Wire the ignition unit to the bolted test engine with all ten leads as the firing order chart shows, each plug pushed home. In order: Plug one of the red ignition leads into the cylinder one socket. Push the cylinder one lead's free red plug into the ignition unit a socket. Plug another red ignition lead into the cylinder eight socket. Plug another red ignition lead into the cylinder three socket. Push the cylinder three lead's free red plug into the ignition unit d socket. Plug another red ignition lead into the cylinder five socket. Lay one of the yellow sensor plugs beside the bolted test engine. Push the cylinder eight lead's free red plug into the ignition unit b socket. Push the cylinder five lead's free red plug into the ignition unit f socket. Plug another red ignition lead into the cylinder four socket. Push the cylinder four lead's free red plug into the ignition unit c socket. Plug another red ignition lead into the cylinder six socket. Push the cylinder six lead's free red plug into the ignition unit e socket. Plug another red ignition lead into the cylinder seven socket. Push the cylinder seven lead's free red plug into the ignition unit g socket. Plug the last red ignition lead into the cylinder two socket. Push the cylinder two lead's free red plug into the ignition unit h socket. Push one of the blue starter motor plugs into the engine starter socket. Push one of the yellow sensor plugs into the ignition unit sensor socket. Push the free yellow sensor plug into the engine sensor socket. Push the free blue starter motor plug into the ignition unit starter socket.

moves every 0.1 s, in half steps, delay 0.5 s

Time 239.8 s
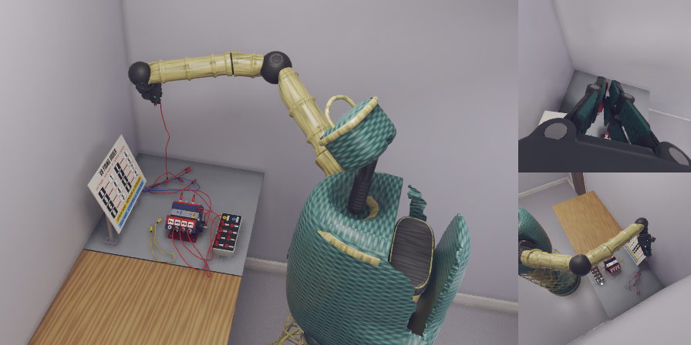C540 R416751650509577564599500486010e531693620

R524484501
R532482505
R540480508
R549482509
R558488509
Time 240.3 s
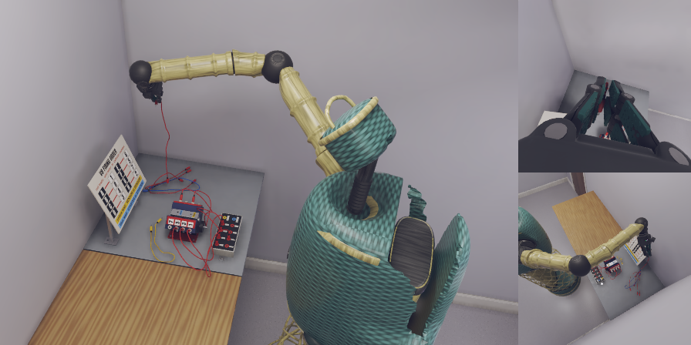C540 R417749650509577564599500486010e533692620

R566492508
R573496510
R580504511
R584512512e579518536
R589522512
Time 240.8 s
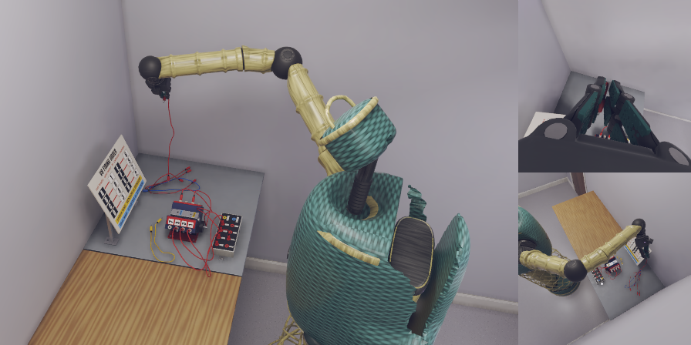C540 R428745652509577564599500486010e545690626

R588530510
R586542505
R580550501
R569560496
R559564492
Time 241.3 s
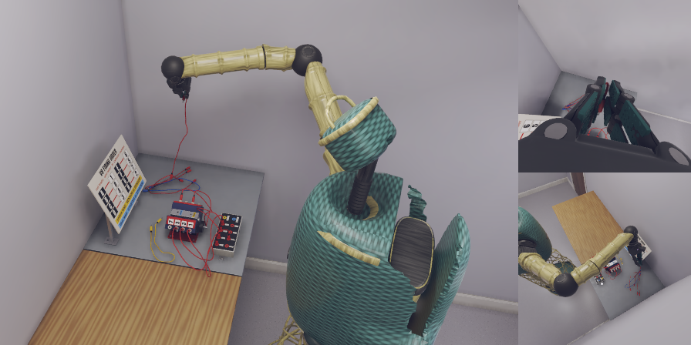C540 R449746655508576564599501486010e566693635

R547568488
R535568484
R523570476500502500500
R509572468
R493578460502500499500
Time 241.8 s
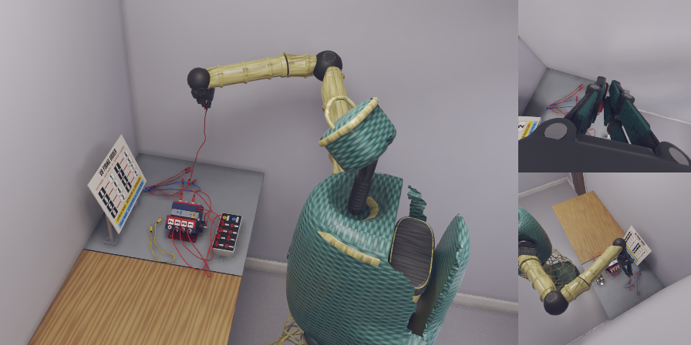C540 R470759656508577564599501486010e584702642

R476588451e441514498
R461594445504500499500
R452600444504500499500
R446600444504500500500
R444600445504500500500
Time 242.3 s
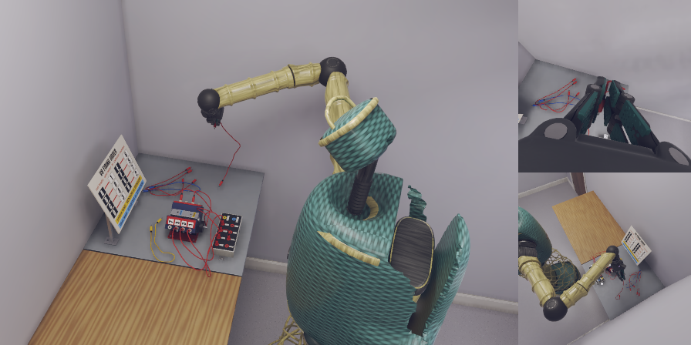C540 R476779651509576564599501485010e583707644

R444602447
R446604450504498500500
R450606455504498500500e404552469
R456606459
R468600468503500501500
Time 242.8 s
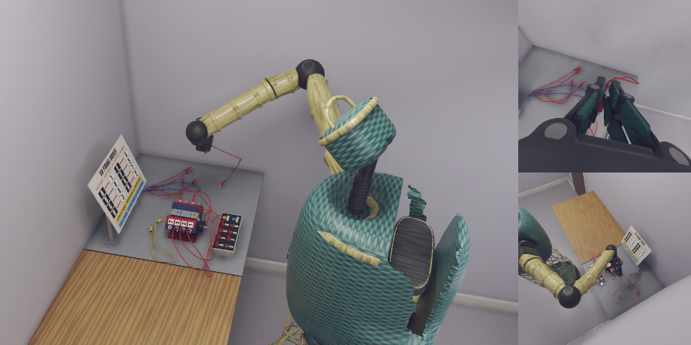C540 R465805637511573567599500485010e556711639

R478590477
R487570484
R493550488501498502500
R497530493
R500516494
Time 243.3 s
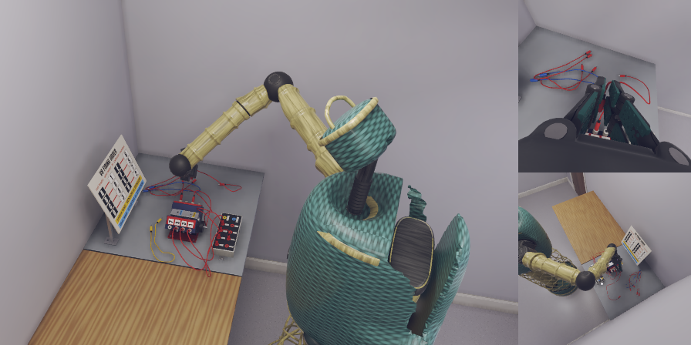C540 R452834625511571570599499485010e530724630

hold
hold
hold
R502500499
R502504499
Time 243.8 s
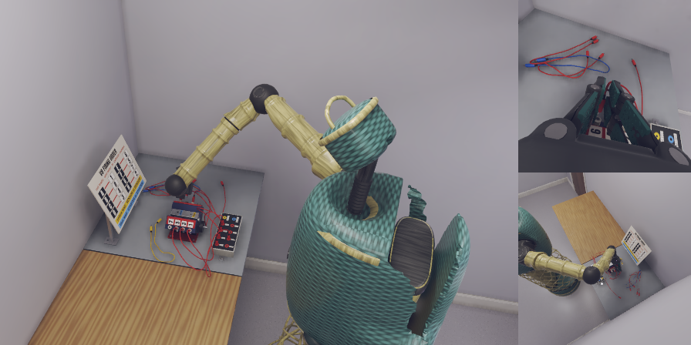C540 R449849621510570571599500485010e523732627

R503506497
R503506497
R502506495499500498500
R502506493
R499506492
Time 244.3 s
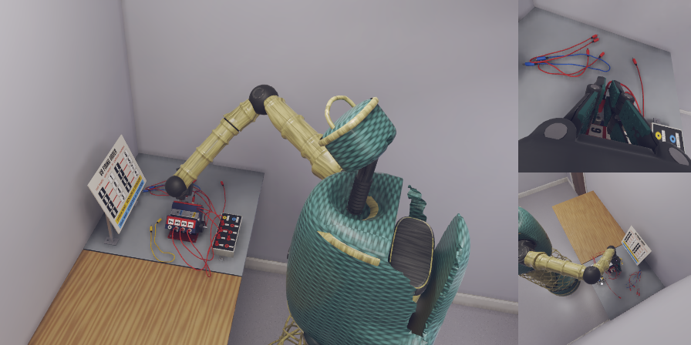C540 R449850621510570571599501485010e523732627

R499506492
R498506490
R500508489
R500508489
R499510487
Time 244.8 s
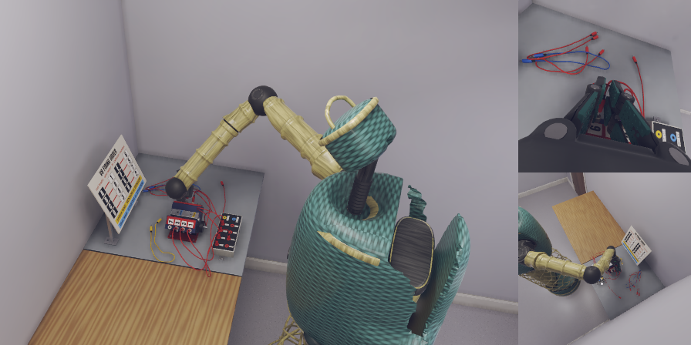C540 R450852620511570571599500485010e522733627

R499512486
R499512486
R499510487
R499500498498500501500
hold
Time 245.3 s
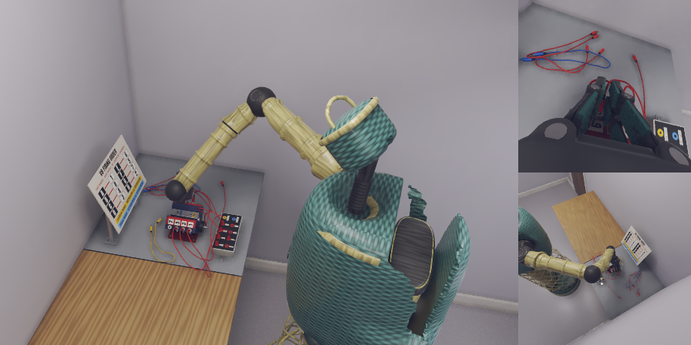C540 R449853619511569571599500485010e521734626

hold
R499498498
hold
hold
R499498498498500501510
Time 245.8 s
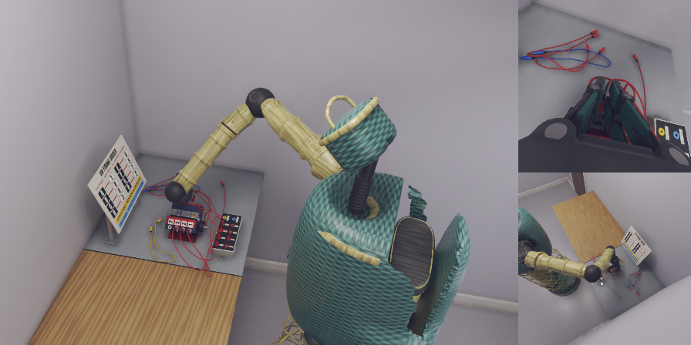C540 R449853618511569572599500485010e520734625

R499498498498500501507
hold
hold
hold
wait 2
R500494494
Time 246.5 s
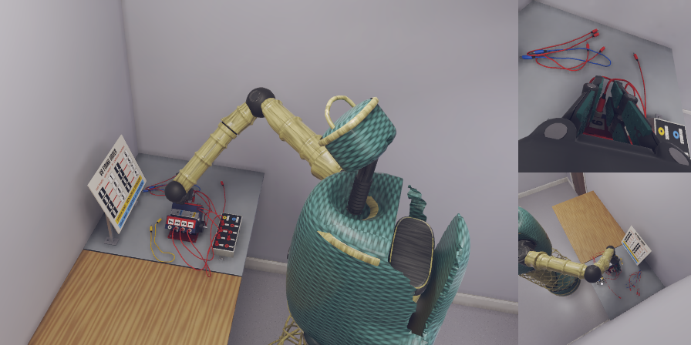C540 R449853618511570571599500485017e521734626

R498488490
R498472490499498498500
R501458491498494494500
R502444493495486487500
R501438497491476478500
R503436503485464467500
